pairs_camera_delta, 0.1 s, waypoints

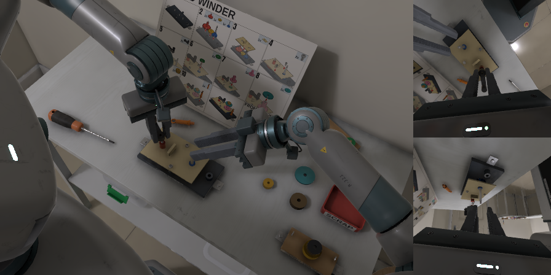R -18 26 845, -84 19 51, -23 73 -64, 30. L -114 -7 897, -3 53 85, -89 37 -26, 21. Base. Camera 850, 3 -53 -85

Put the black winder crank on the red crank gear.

R: position x=-17 y=+10 z=+28 rotation rx=+6.3 ry=-3.2 rz=-1.8 grip=-1 | L: position x=+1 y=+2 z=+2 rotation rx=+0.0 ry=+0.1 rz=-0.1 grip=-21 | base forward=+0 left=+0 turn_left=+0.0
